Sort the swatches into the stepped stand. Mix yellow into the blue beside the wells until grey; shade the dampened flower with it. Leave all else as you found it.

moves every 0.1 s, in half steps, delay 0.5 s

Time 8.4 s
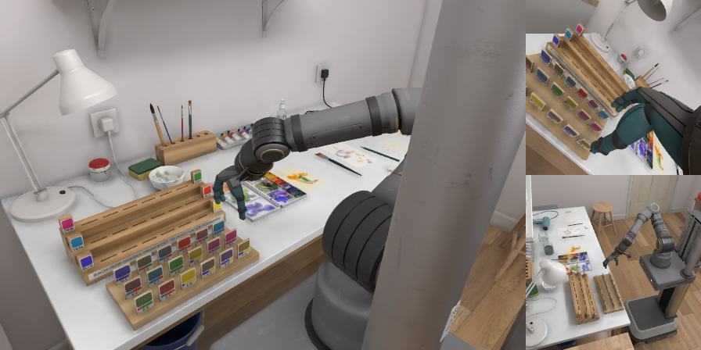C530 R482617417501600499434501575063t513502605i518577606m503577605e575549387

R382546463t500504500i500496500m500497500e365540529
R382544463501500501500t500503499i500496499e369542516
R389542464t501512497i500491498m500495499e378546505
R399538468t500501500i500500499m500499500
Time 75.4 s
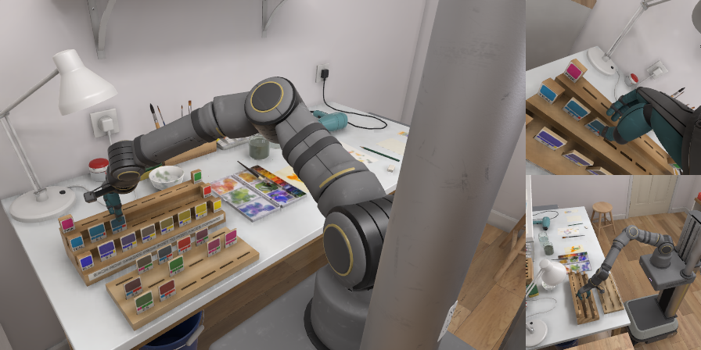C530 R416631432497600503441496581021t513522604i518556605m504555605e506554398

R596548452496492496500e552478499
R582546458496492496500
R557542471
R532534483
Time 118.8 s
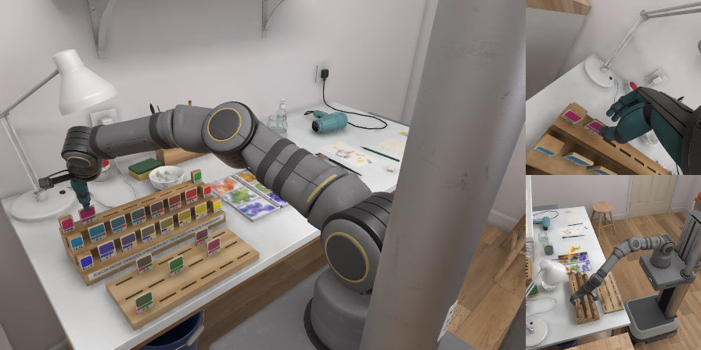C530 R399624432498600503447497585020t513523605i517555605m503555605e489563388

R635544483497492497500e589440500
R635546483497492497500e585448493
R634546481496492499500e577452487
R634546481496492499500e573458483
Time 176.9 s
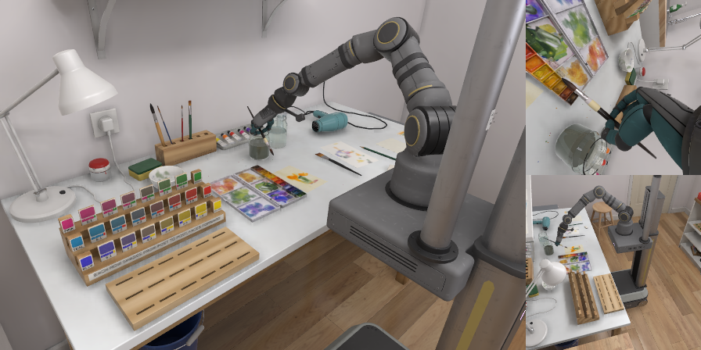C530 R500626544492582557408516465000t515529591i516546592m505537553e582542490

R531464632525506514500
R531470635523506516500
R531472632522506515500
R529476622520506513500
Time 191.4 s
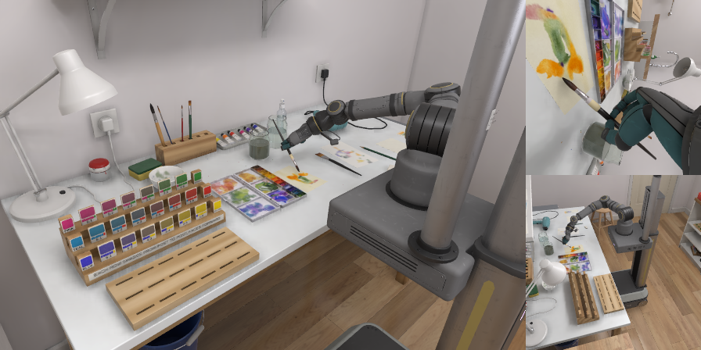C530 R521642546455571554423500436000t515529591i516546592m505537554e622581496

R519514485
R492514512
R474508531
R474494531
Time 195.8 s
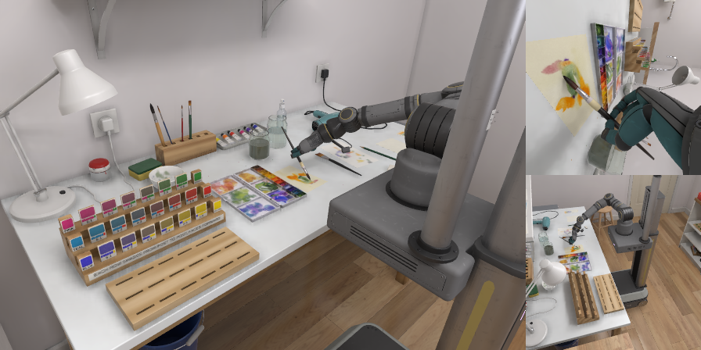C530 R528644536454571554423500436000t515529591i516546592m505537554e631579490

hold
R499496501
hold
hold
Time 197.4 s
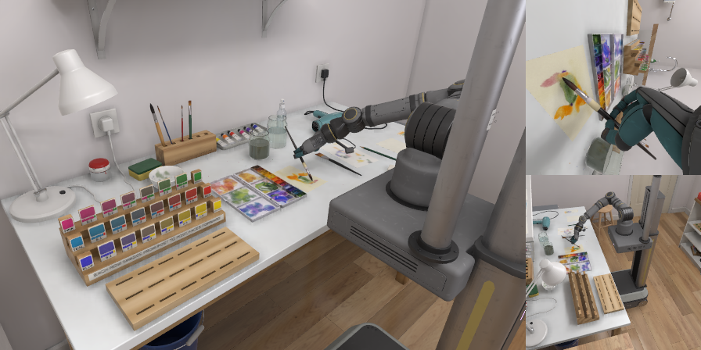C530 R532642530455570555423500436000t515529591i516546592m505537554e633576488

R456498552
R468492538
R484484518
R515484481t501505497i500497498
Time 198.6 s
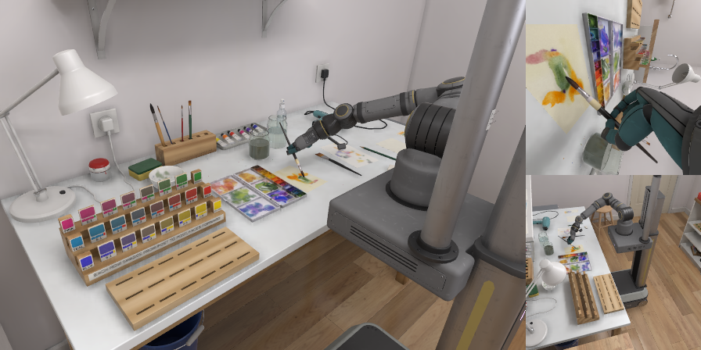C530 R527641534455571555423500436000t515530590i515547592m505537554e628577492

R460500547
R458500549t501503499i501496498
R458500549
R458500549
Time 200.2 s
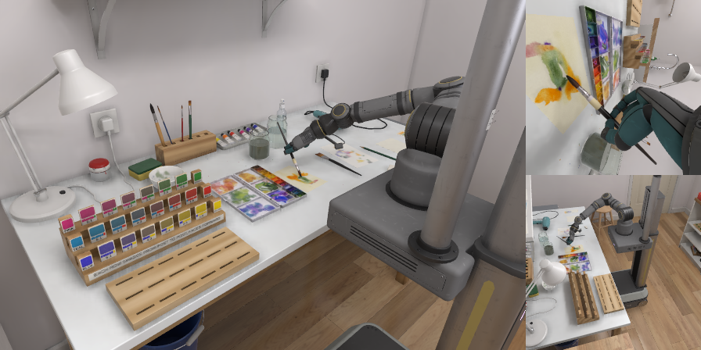C530 R525641535455571555423500436000t516530590i516547592m505537554e626577493

R461500548
R458500549
R460500550
R458500549t499503499i500495498
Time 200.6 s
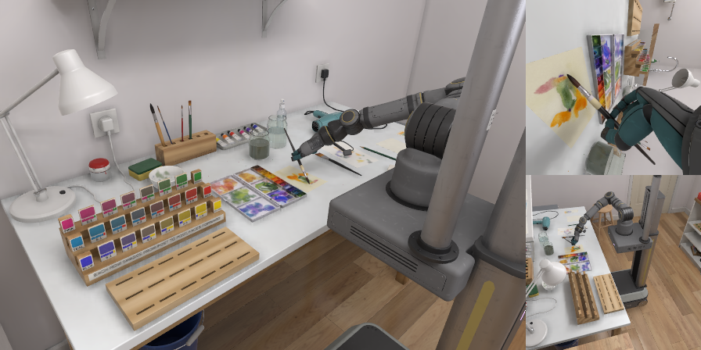C530 R529644530455571555423500436000t516530590i516547592m505537554e632575489

R461498546
R470490535
R483484522
R493486510
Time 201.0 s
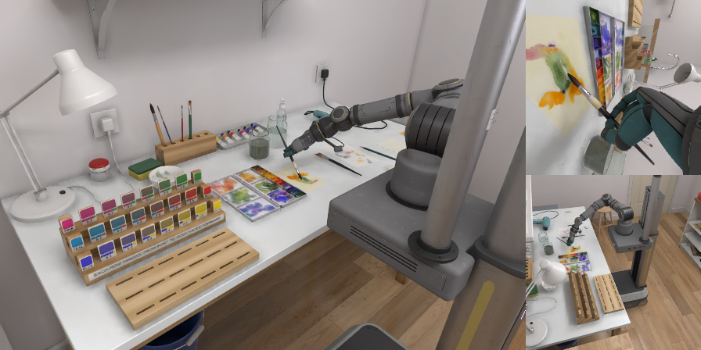C530 R523644537455571554423500436000t516530590i516547592m505537554e626578494

hold
hold
hold
R524498468
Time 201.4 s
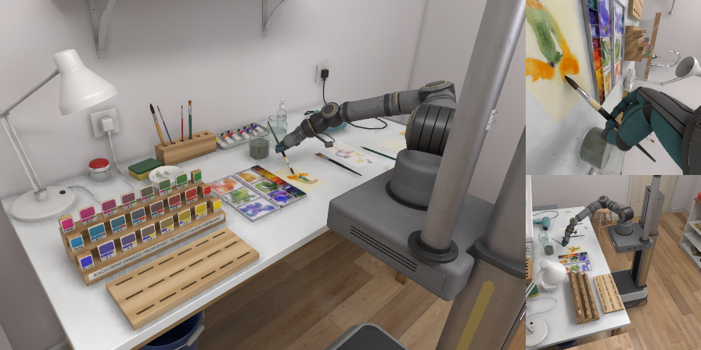C530 R517643544455571554423500436000t515529590i515546592m505537554e619581497

R551496435
R572498409
R574500405
R552508431497498500500
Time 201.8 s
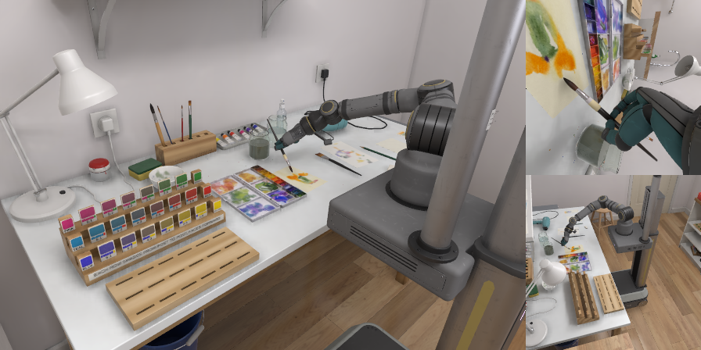C530 R516642545455571554423500436000t515529590i515546592m505537554e618580498

R524514465
R494514503
R478508524
R479494526
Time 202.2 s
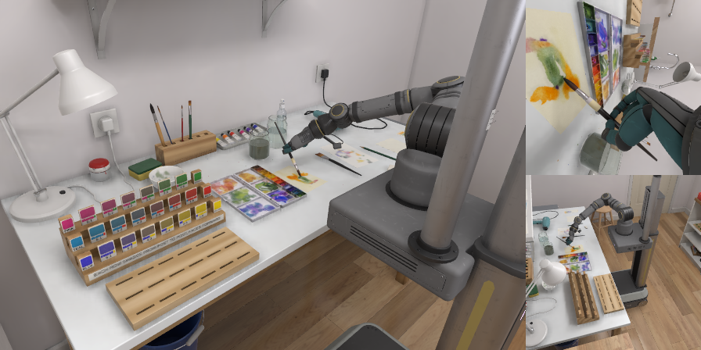C530 R524641535455571555423500436000t515529590i515546592m505537554e625577494

R484486518
R492486509
hold
hold
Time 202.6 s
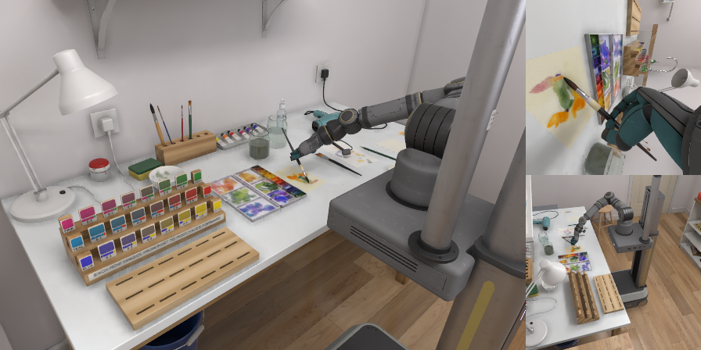C530 R528643530455571554423500436000t515529590i515546592m505537554e632575490

hold
hold
R479482500504500501500
R455466496507500504500
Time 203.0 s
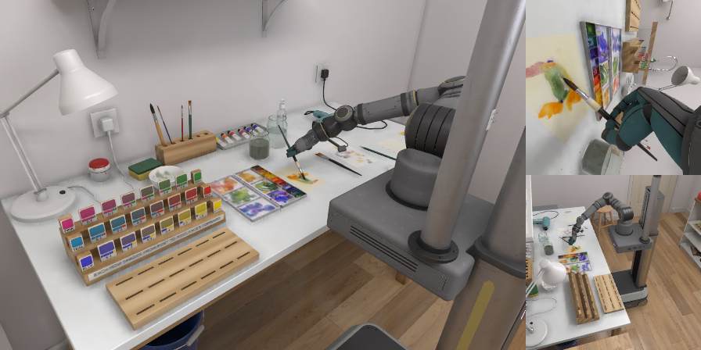C530 R525642533455571553423500436000t515529590i515546592m505537554e629576492

R418464492513500509500
R393474489515500514500
R388484489516498515500
R400488490515498514500
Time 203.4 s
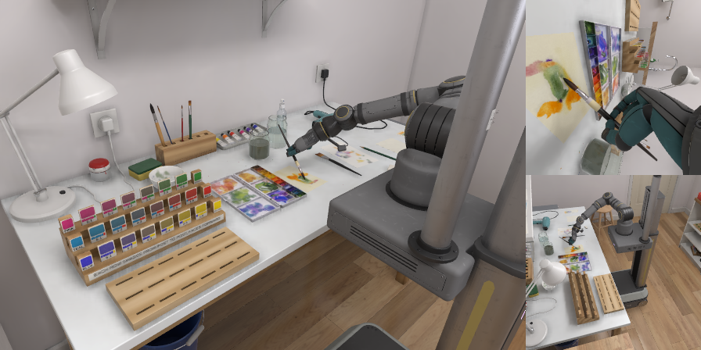C530 R525641533455571554423500436000t515529590i515546592m505537554e629576492

R425492493512498511500
R449494494509500508500i501495497
R471498496
hold
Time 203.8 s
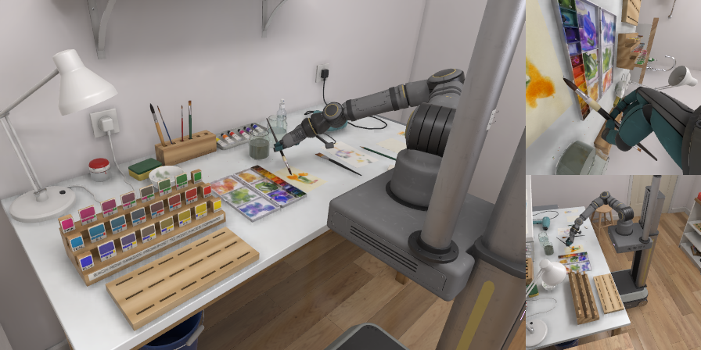C530 R512636532451565558423500436000t515529590i515546592m505537554e622572495

hold
hold
R500510500
R500520500
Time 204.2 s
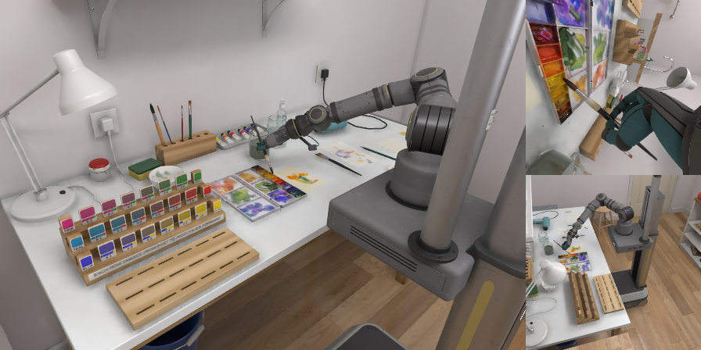C530 R500635531447558562424500435000t515529590i515546592m505537554e612573499

R500526500
R500524503
R506516505
R509508508
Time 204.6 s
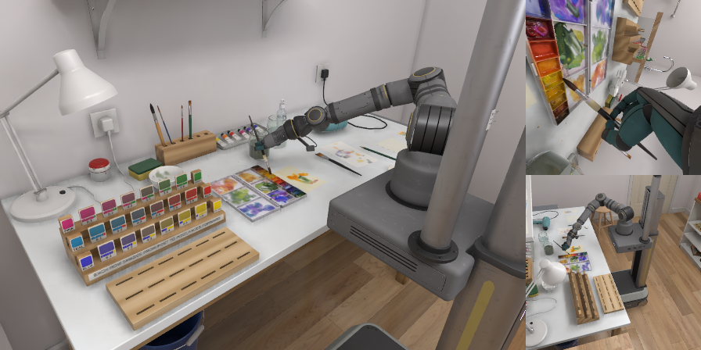C530 R499635531447558562424500435000t515529590i516546592m505537554e611573500

R504502504
R497498497
R493492496
R496484496
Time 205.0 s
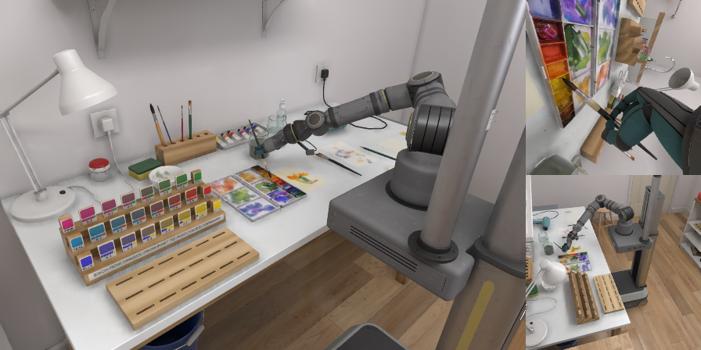C530 R499639531447558562424500435000t515529590i516546592m505537554e611576500

R497474497
R498470493
R501478466499498499500
R506490435496498496500
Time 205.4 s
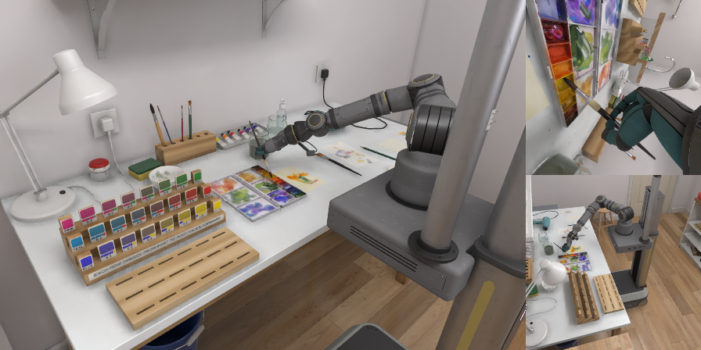C530 R499639531447558562424500435000t515529590i516546592m505537554e611577500

R509500408494500495500
R512508395493500493500
R515520400
R518530416
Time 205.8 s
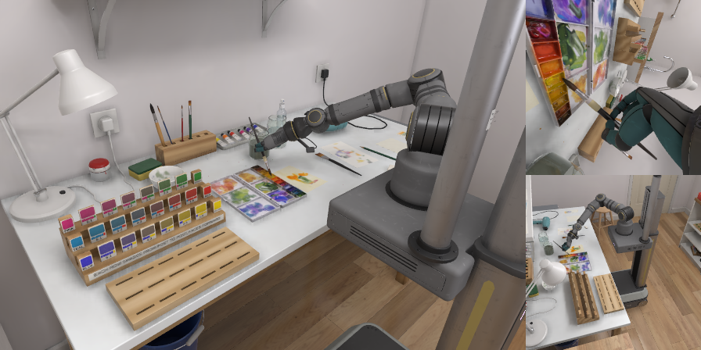C530 R499635530447558562424500435000t515529590i516546592m505537554e611574500

R510532444
R503528467
R499518472
R501510463
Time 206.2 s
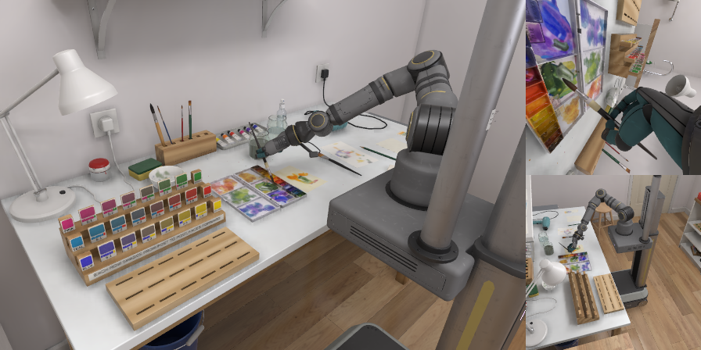C530 R500636516448561560424500435000t515529590i516546592m505537554e608562499

R517502458
R532500465
R539500490
R530500517
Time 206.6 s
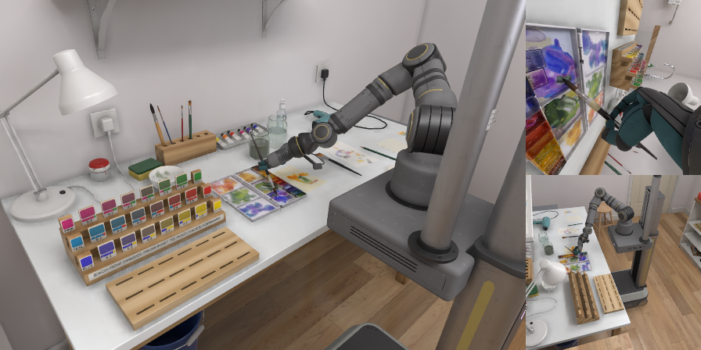C530 R502641506449562560424500435000t515529590i516546592m505537554e604558498

R504500537
R481498542
R464500524
R463500502
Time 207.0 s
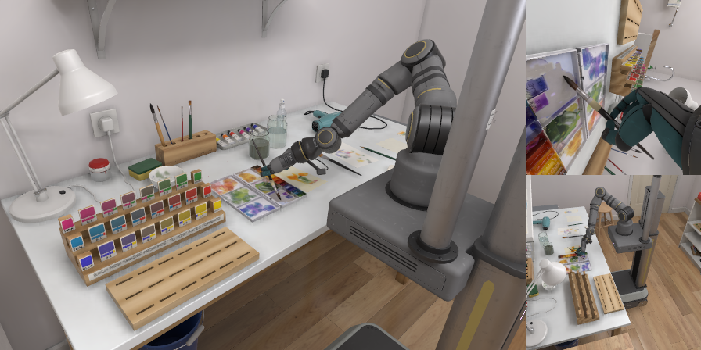C530 R505641500449562560424500435000t515529590i516546592m505537554e603556498

R479500475
R503498462e484482496
R527498465e512486492
R539498481e535496491
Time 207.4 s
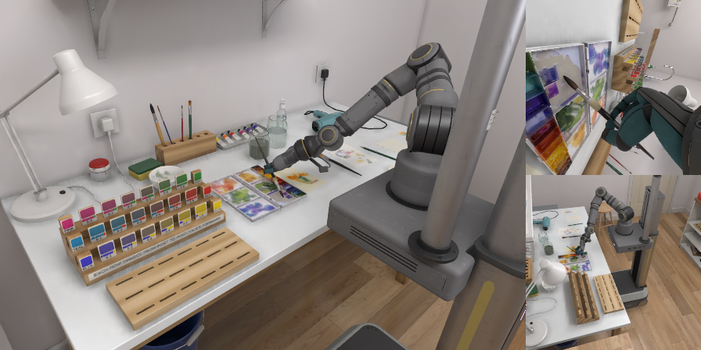C530 R506641505449562560424500435000t515529590i516546592m505537554e607558497

R532500510
R513500533
R485500540
R466500531
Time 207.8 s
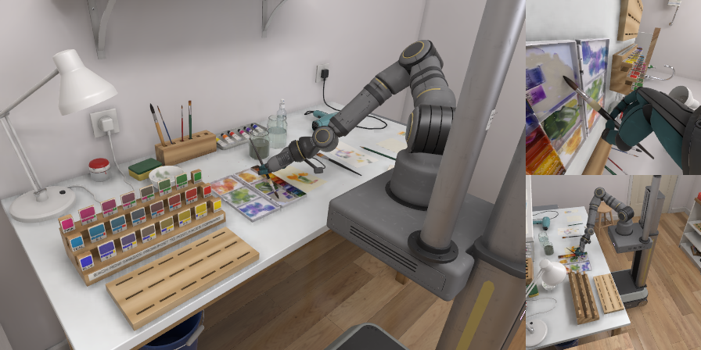C530 R503641502449562560424500435000t515529590i516546592m505537554e602556498

R464500507
R474500481
R500498465
R525500461
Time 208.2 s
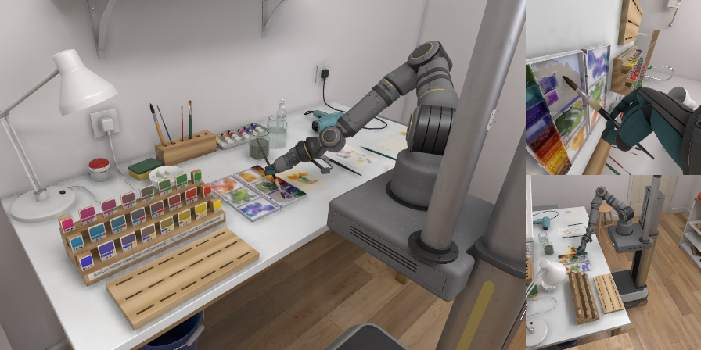C530 R507641503449562560424500435000t515529590i516546592m505537554e607557497

R537498480
R538500503
R527500512
hold
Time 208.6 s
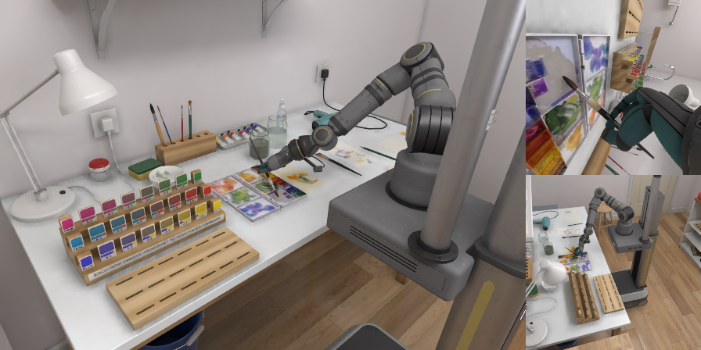C530 R502641504449562559424500435000t515529590i516546592m505537554e603557498

hold
hold
hold
R488500519
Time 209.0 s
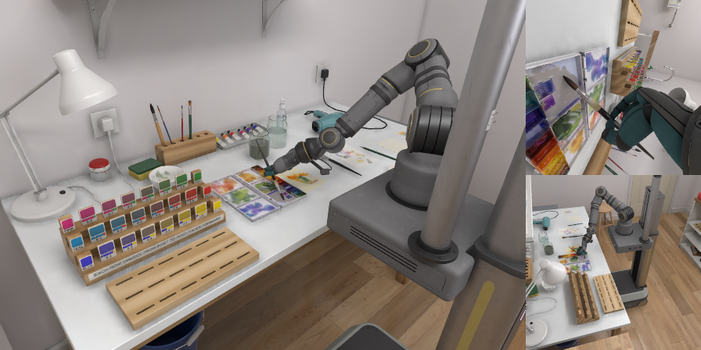C530 R507641501449562560424500435000t515529590i516546592m505537554e605555497

R475500534
R462498530
R458498513
R472498486e466492504
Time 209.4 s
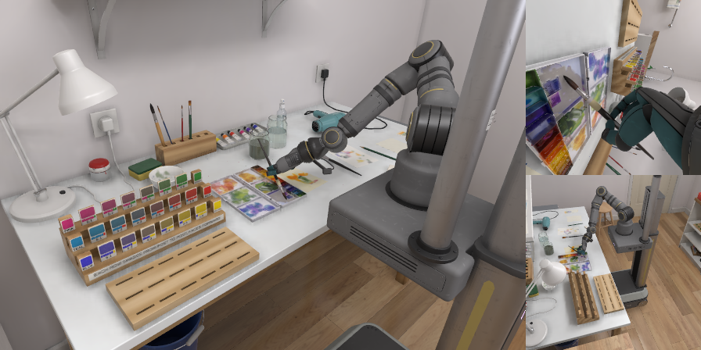C530 R509641502449562560424500435000t515529590i516546592m505537554e608556497

R494500465e477486498
R521500462e503486494
R536500473e524490492
R536498503e536502493
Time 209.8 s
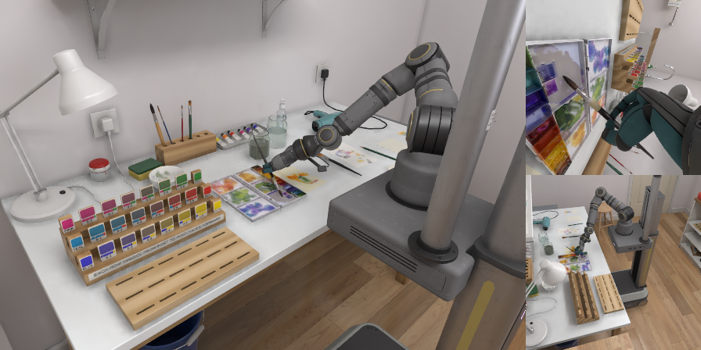C530 R504641506449562560424500435000t515529590i516546592m505537554e606557498

R522500526e535512497
R495500538e513518504
R472500537e489518509
R461500516
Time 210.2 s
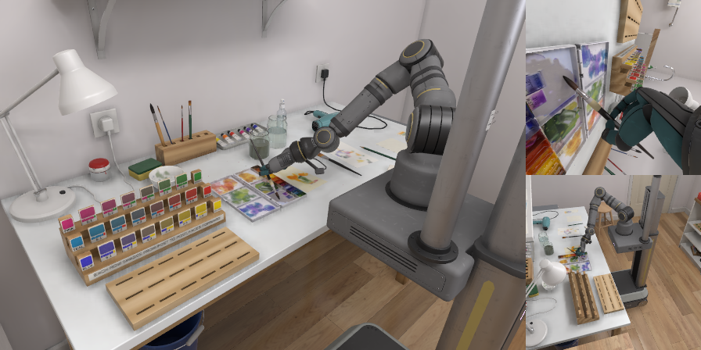C530 R504641501449562560424500435000t515529590i516546592m505537554e602556498

R467500492
R490498469
R512496460
R520486478
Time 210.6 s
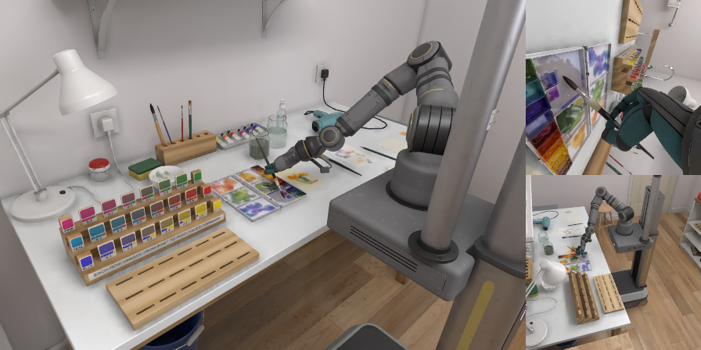C530 R506641504449562560424500435000t515529590i516546592m505537554e607557497

R519476506
R514468535
R513466548
R512474541
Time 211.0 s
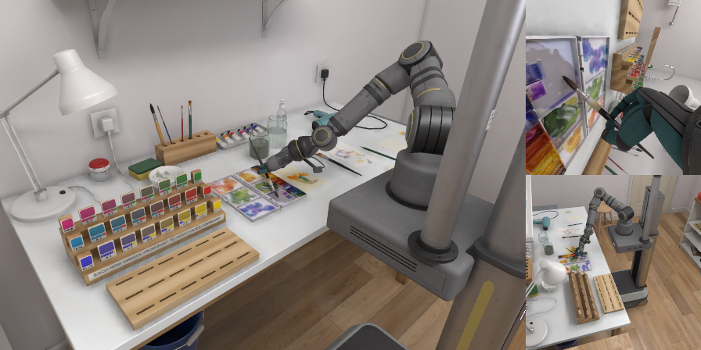C530 R502641503449562560424500435000t515529590i516546592m505537554e602557498

hold
hold
hold
hold
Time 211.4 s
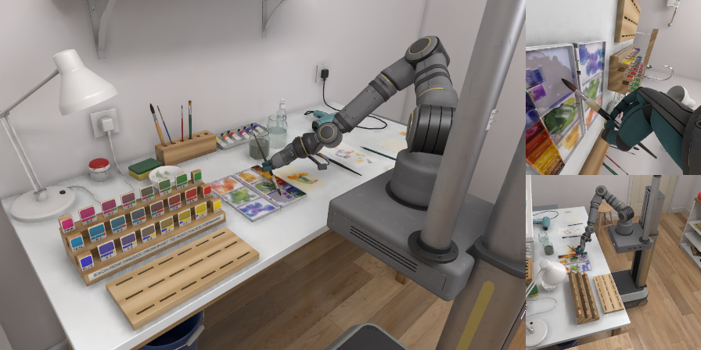C530 R505638504449562560424500435000t515529590i516546592m505537554e605553496

R507502534497502497500
R517502570494502495500
R527504604490502491500
R535506616487502491500
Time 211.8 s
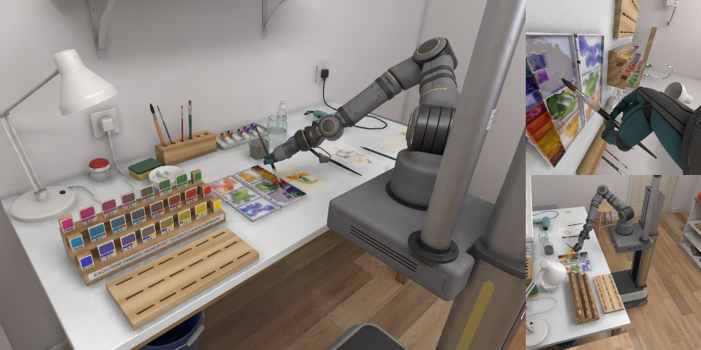C530 R506635508449562560424500435000t515529590i516546592m505537554e609554496

R533510609488502492500
R528514591490502493500
R520518561e506542503
R513518536497502497500e501524501
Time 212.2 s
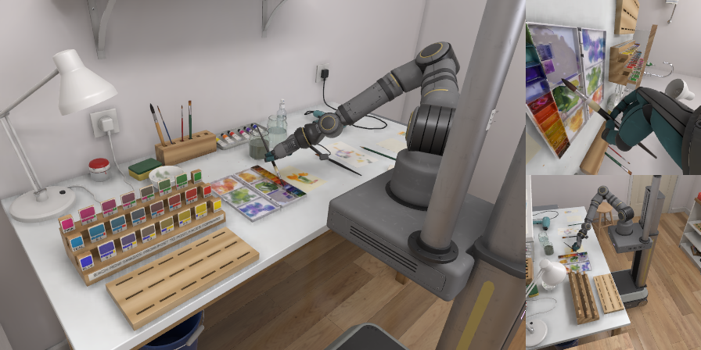C530 R508635514450564559424500435000t515529590i516546592m505537554e612557496

R508514518e499512501
hold
hold
hold
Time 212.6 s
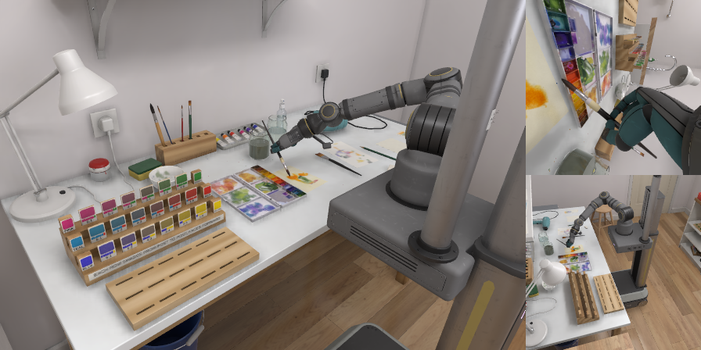C530 R513637531454570555423500436000t515529590i516546592m505537554e620572496

hold
R497508500
R496516502501498499500
R494520503
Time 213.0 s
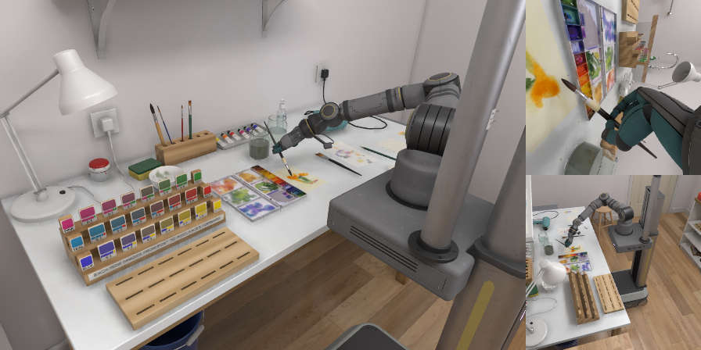C530 R514640534455571554423500436000t515529590i516546592m505537554e620575496

R495520506
R488514516
R481506523
R481494523
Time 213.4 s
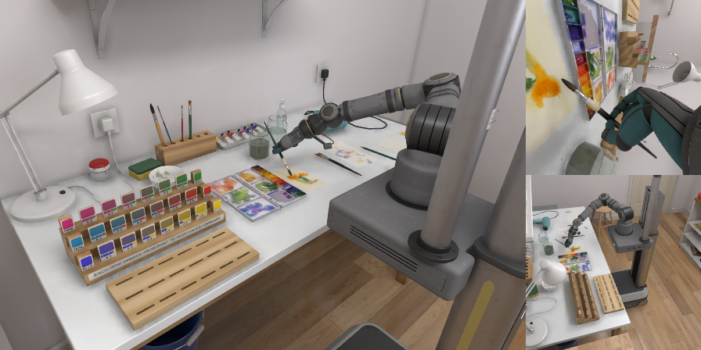C530 R514640534455571555423500436000t515529590i516546592m505537554e620575497

R491486513
R514488491
R534494472
R533504473
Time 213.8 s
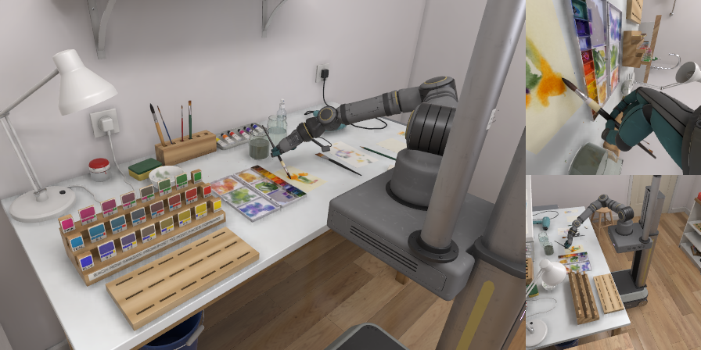C530 R513643535455571555423501436000t515529590i516546592m505537554e618578497

R516512488
R489512515
R470506535
R470494535
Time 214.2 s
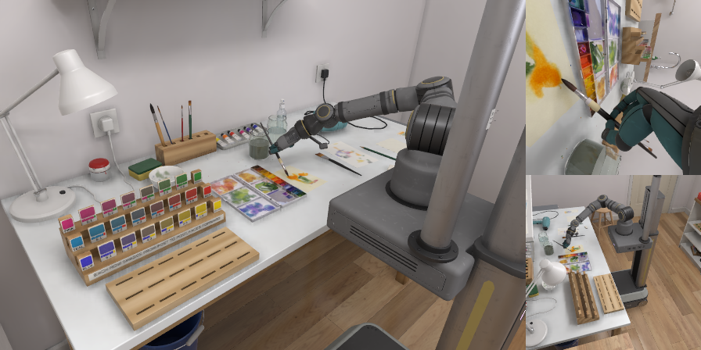C530 R512642537455571555423501436000t515529590i516546592m505537554e617578498

R485486519
R519486485
R546494456
R546506458
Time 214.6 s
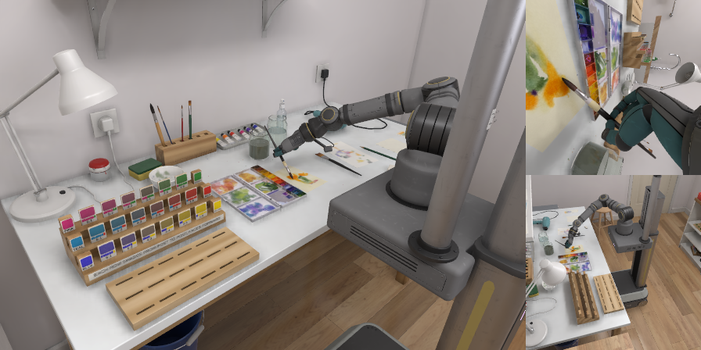C530 R514643535455570555423501436000t515529590i516546592m505537554e620578497

R526512478
R497512506
R480508525
R472502534
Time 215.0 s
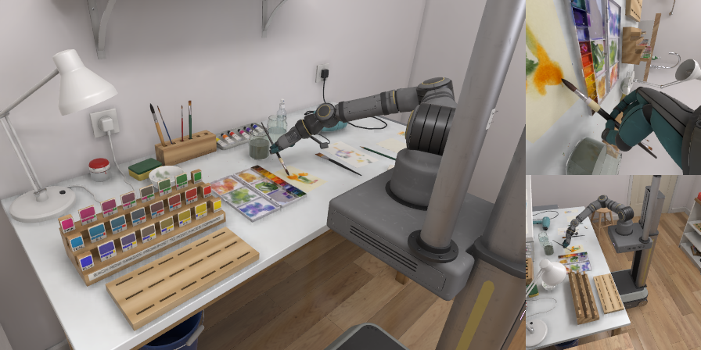C530 R513642537455571555423501436000t515529590i516546592m505537554e617579498

R469498537
R476492527
R488484516
R512484490
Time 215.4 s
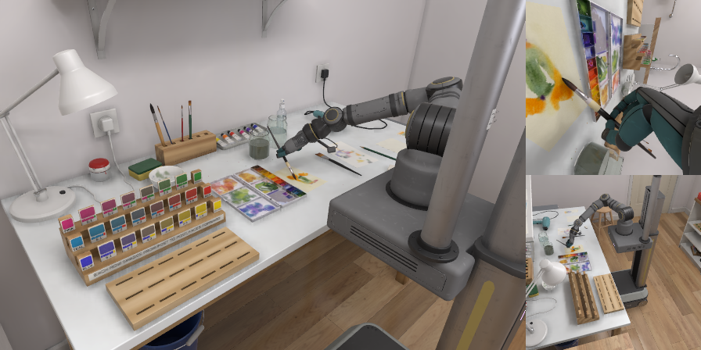C530 R517643534455570555423501436000t515529590i516546592m505537554e622578495

R534488466
R550496451
R550504448
R537510463
